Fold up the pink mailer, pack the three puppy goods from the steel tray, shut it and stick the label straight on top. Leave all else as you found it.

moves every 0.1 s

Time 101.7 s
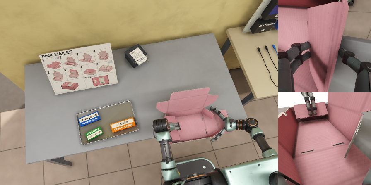C567 R613836338403520510511501599126t500397625i512602629m488600630e683790262 L552834328536593513409538481054t500536645i512465646m488464647e545790244

hold
R496500500500498499500 Li500507500
R494500500500495500500t500501500
R493500501500494500500
R493500501500495500500 Lm500506500
R493499500500495500500
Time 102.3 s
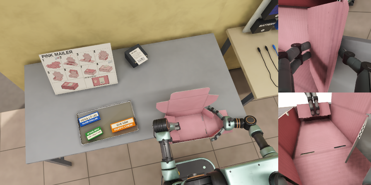C567 R611836338402520503504500600126t500399626i512602629m488600630e681790265 L552834328536593513409538481054t500536645i512465646m488465647e546790244

R493500499500494500500 Li500507500
R493500500500494500500
R493500500500495500500
R493499500500495499500
R493500500500494499500t500498499 Lt500497500
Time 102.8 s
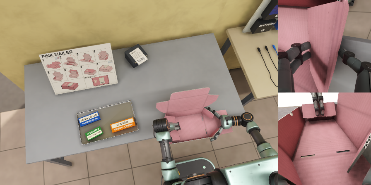C567 R607836337402520494493500600126t500399626i512602629m488600630e678791270 L552834328536593513409538481054t500536645i512465646m488465647e546790244

R493500500500494500500
R493500500500494500500
R493500500500494500500
hold
R498500500500498500500 Lm500507500
